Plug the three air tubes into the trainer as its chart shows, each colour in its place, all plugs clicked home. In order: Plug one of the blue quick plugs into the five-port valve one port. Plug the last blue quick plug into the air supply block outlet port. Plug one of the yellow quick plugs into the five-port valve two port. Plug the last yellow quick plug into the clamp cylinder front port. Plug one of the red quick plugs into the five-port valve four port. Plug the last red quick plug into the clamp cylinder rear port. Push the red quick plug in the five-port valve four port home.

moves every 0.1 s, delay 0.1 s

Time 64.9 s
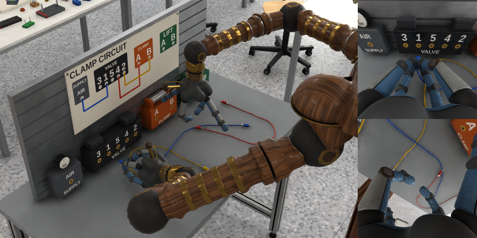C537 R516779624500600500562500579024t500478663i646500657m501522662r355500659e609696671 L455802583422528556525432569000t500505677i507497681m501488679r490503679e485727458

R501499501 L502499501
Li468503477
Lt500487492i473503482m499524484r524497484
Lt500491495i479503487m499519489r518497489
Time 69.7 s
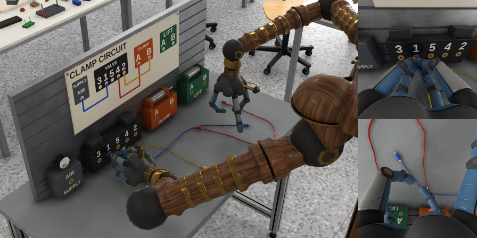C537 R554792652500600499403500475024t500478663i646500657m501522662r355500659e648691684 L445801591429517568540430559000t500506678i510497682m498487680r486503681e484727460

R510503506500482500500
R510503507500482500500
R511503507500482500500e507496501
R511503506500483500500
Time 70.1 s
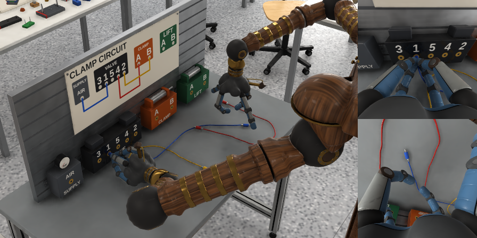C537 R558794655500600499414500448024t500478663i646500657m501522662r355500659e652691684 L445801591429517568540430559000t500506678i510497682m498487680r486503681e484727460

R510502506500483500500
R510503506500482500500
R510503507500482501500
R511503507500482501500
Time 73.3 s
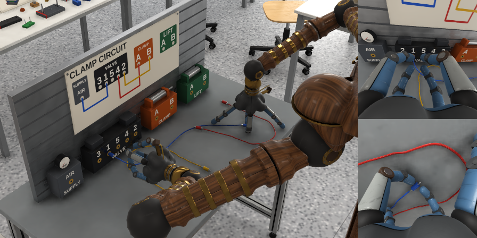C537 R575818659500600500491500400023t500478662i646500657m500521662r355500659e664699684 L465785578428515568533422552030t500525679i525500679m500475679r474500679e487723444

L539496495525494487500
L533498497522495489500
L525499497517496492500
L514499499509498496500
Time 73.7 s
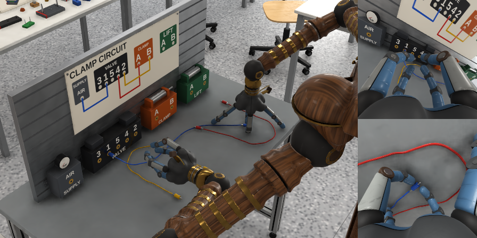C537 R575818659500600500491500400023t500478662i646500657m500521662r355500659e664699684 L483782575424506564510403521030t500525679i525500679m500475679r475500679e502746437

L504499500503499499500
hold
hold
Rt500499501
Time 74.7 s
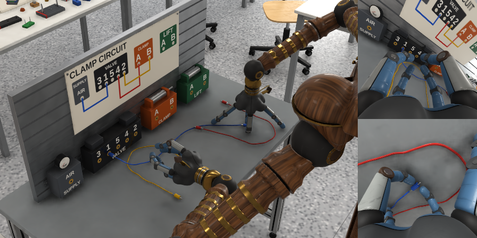C537 R575818659500600500491500400023t500479663i646500657m500521663r355500659e664699684 L485781575423504564508402516030t500525679i525500679m500475679r475500679e503748437

Rm499502502
Rt500505501m500496501
Rt500505500m500495500
Rt500505500m500495500
Rt500505500m500495500
Rt500505500m500495500
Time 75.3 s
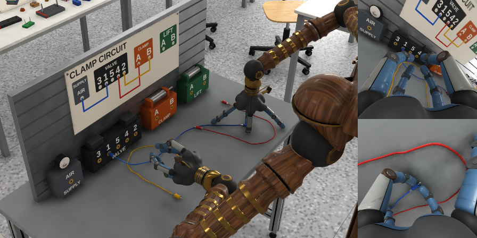C537 R575818659500600500491500400013t500484663i646500657m500517662r355500659e664699684 L485782575423504564508402516030t500525679i525500679m500475679r475500679e503747437

Rt500500501m500499500
Rt500500499i499500501m500498498r499500499
Rt500502497i494500505m500495496r502500502
Rt500504497i492500506m500493495r507500506
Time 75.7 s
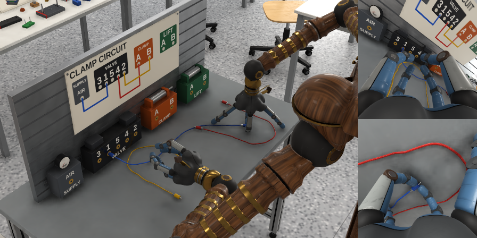C537 R575818659500600500491500400009t500486662i645500658m500515662r356500659e664699684 L485782575423504564508402516030t500525679i525500679m500475679r475500679e503748437

Ri492500506r509500508
Ri492500506r510500507
R501499499i492500506r509500506
R501497499r508500506
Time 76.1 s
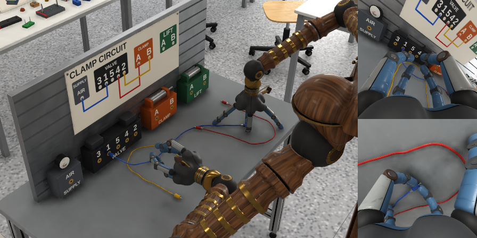C537 R575818659500600500491500400008t500487662i639500663m500514662r362500665e665699684 L485781575423504564508402516030t500525679i525500679m500475679r475500679e503747437

R501492500t500504497i492500505r508500505
R500482500i492500505r508500505
R500469499500501500500i492500505r508500505
R496465494503508499500i492500505r508500505e493477502
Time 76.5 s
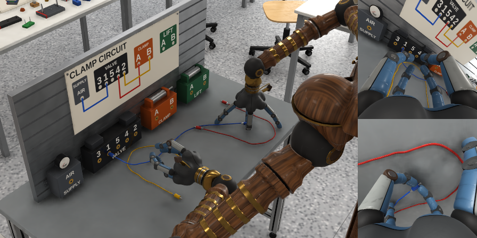C537 R575814659499600500491500400008t500487662i631500668m500514662r371500670e665697684 L485782575423504564508402516030t500525679i525500679m500475679r475500679e503748437

R487470488506519497500i492500504r508500504
R479478484508526496500i492500504r505500502
R476486482509528496500i493500504r503500501
R477492482509528495500r504500502
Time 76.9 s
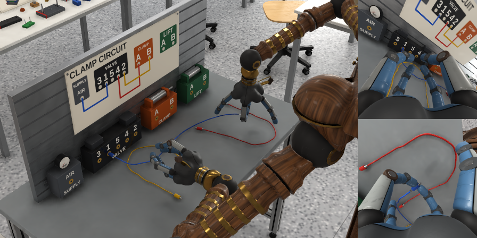C537 R569801654505599509462510408008t500487662i620500674m500514662r380500675e652690684 L485781575423504563508402516030t500525679i525500679m500475679r475500679e503748437

R478494483509528494500i496500502e445503491
R479495483508529493500e445504488
R478495483507529492500e446507485
R478496484506528492500
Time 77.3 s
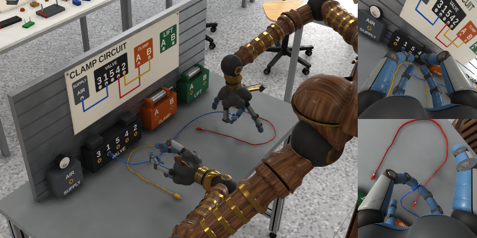C537 R560798648518597516431524431008t500487662i616500677m500514662r384500677e635691681 L485781575423504563508402516030t500525679i525500679m500475679r475500679e503747437

R478496485506528491500
R478497485505528491500
R478497485503528491500e459512479
R479496486502529490500
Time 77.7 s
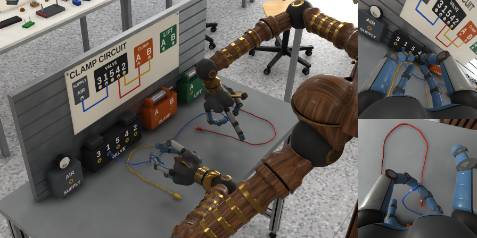C537 R550797640539591510412541474008t500487662i615500677m500514662r384500677e610697671 L485782574423505563507402516030t500525679i525500679m500475679r475500679e503748437

R479495486501528490500
R479494486500528490500
R480493486499528490500e475513480
R480491486498528491500e478511482
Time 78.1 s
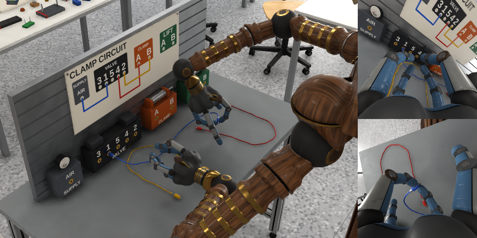C537 R541794634553585493416553509008t500487662i615500677m500514662r384500677e601702665 L485782574423505563507402516030t500525679i525500679m500475679r475500679e503748437

R481490486496528491500e482513484
R483491486495528492500e489515488
R485492486495529492500e495516492
R486494483493529493500e500517496 L503500502503502497500
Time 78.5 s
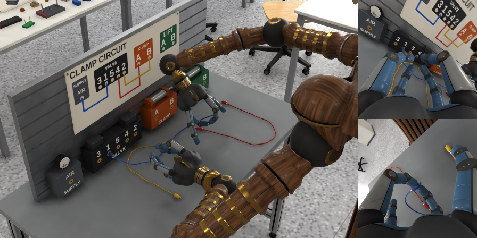C537 R531790626555574461439567542008t500487662i615500677m500514662r384500677e594709658 L485782574423504564507402516030t500525679i525500679m500475679r475500679e503747437

R488496482492529494500 L505501504507505492500
R488497482492529494500 L506501506512508487500
R487498484491529495500 L508501508515510483500
R484499486490529497500e522521508 L508502508516511481500
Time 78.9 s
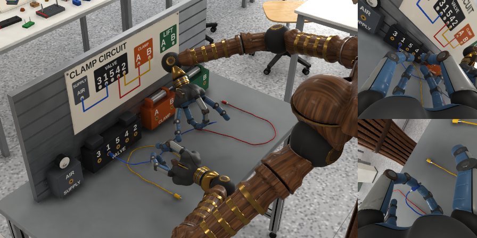C537 R524788617538563432469578555008t500487662i615500677m500514662r384500677e600717660 L487782577429506571493400502030t500525679i525500679m500475679r475500679e504746433

R481499488489529498500e525522508 L508502509517512480500
R478498490489529499500e528524508 L507503509517512480500
R477498490489530500500e533527508 L507503509517512480500
R478498490490530502500e538529508 L508503509517512481500
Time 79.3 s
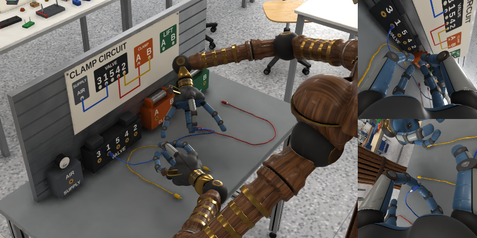C537 R515787612511552415493586551008t500487662i615500677m500514662r384500677e608724663 L490784581442506582467407483030t500525679i525500679m500475679r475500679e507746428

R479498489490530503500e542532505 L508503509517512481500
R481498487490530504500e545535502 L507503508515511482500
R483497485490530505500e546537498 L506503506512509486500
R485496485491527505500e541535494 L504502504508506491500
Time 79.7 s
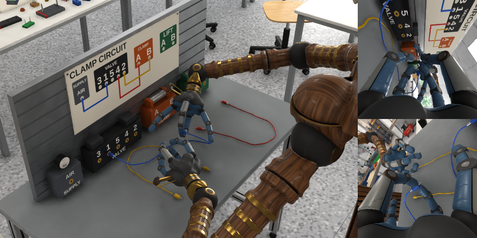C537 R503786607471538412511592537008t500487662i615500677m500514662r384500677e626736666 L493785585458499591438427470030t500525679i525500679m500475679r475500679e513750424

R488496487493522505500e531529492 L502500502504502496500
R492497491495515504500e520520493
R498499496498508502500 L501499500500500500500
R501499498
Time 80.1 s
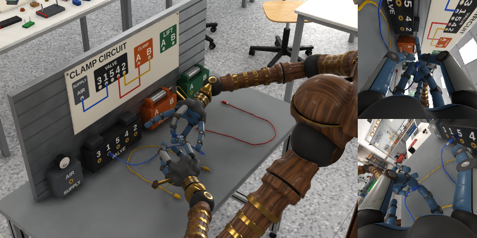C537 R496785602442526423516596521008t500487662i615500677m500514662r384500677e640748664 L494785586462495592431435468030t500525679i525500679m500475679r475500679e515753423

R502499499500500501500
hold
R501498500
R501498500
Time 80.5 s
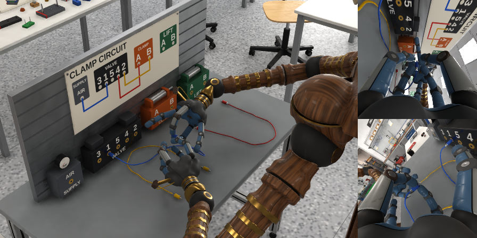C537 R496785602441526424516597521008t500487662i615500677m500514662r384500677e641748663 L494785586462496592431435468030t500525679i525500679m500475679r475500679e515753424

hold
R502499500
hold
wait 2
L508499509
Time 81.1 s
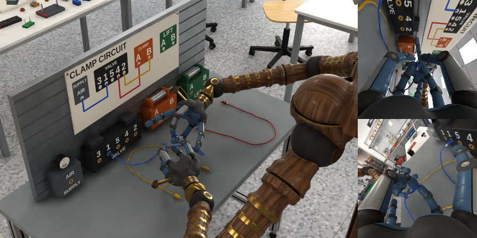C537 R496784602441526424516597521008t500487662i615500677m500514662r384500677e641748663 L494785586462495592431435468030t500525679i525500679m500475679r475500679e515753424

L515498518
L516498520
L514498517
L512498513
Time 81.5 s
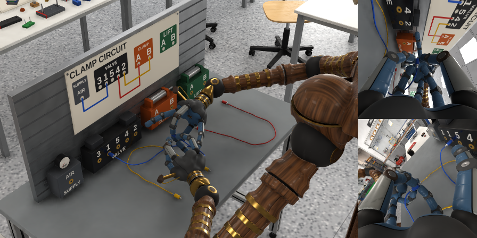C537 R496784602441526424516597521008t500487662i615500677m500514662r384500677e641748663 L499785593462495592431435468030t500525679i525500679m500475679r475500679e515756429

L509499510
L506499505
hold
hold
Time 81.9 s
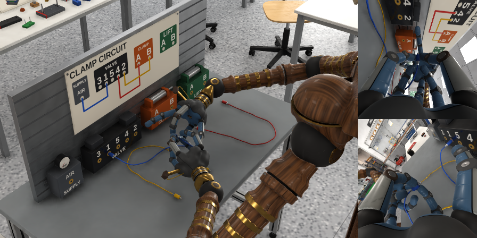C537 R496784602441526424516597521008t500487662i615500677m500514662r384500677e641748663 L502785597462495592431435468030t500525679i525500679m500475679r475500679e515759433

hold
R501499500 L501499500t500497500i498500500m500503500r502500500
Lt500494500i495500500m500505500r504500500
Lm500505500r504500500
Lt500494500i495500500m500505500r505500500
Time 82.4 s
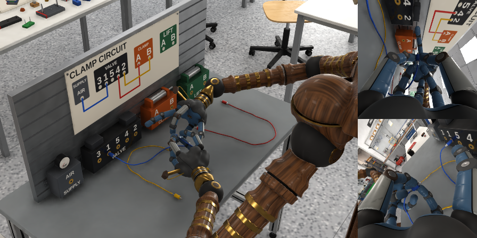C537 R496784602441526424516597521008t500487662i615500677m500514662r384500677e641748663 L502785597462496592431435468023t500521679i522500679m500478679r477500679e515759433

Lt500494500i495500500m500505500r505500500
Lt500494500i495500500m500505500r505500500
Lt500494500i495500500m500506500r505500500
Lt500494500i495500500m500506500r505500500
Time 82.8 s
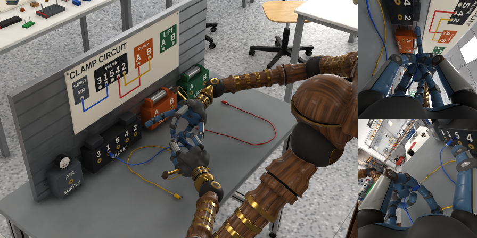C537 R496784602441526424516597521008t500487662i615500677m500514662r384500677e641748663 L502785597462495592431435468009t500513679i516500679m500484679r483500679e515759433

Lt500494500i494500500m500506500r505500500
Lt500499499i494500500m500502499r506500500
Li493500499r501500499
Lt500500498i491500500
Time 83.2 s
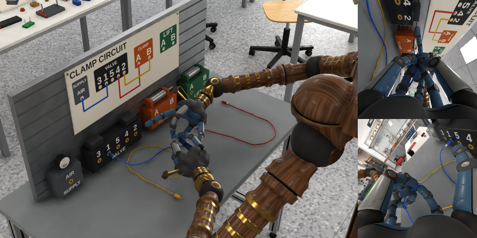C537 R496784602441526424516597521008t500487662i615500677m501514662r384500677e641748663 L502785597462495592431435468006t500512680i512500680m501486680r486500680e515759433

Li491500500
Lt500492496i490500493m500511495r511500495
Lr512500495
Lm500510495
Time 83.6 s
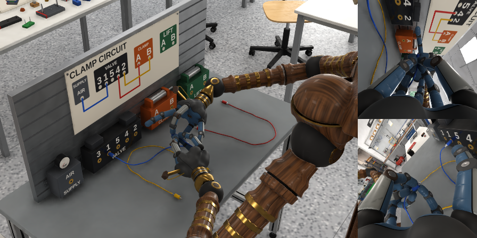C537 R496784602441526424516597521008t500487662i615500677m501514661r384500677e641748664 L502785597462496592431435468004t500511679i510499681m500487680r487500679e515759433

Rm498493496 Li490501493m500510495r511500495
Li492500495m499508495r509499495
hold
hold
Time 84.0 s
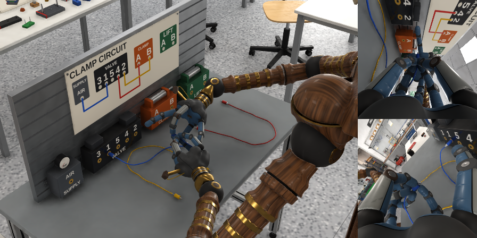C537 R496784602441526424516597521007t500487662i615500677m501514662r384500677e641748663 L502785597462496592431435468001t500508678i508500679m501488679r488501679e515759433

Rt500502499m499497498 Lr509499496
Rt500501500m500499500
Rt500499500m500501500
Rt500498500m500502500
Rt500497499m500502499 Lt500497498
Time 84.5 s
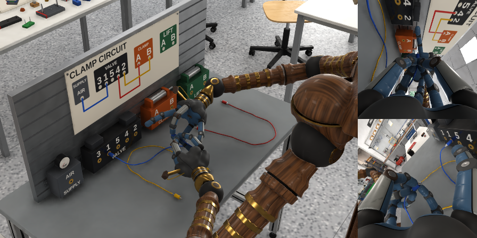C537 R496784602441526424516597521009t500486662i615500677m501515662r384500677e641748663 L502785597462496592431435468001t500508678i509500679m501487679r488501679e515759433

Rt500497500m499503500
Rt500494500i513500494m499506500r488500493
Rt500495501i517500491m499505501r483500491
Ri517500490r477500485
